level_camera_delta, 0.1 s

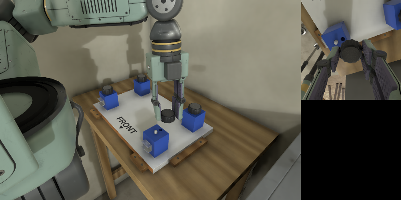R 39 271 367, 4 99 -11, 96 -1 27, 38. Base. Camera 410, -1 54 84, 100 2 0

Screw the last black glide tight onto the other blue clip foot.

R476510490499455501490 B500500500
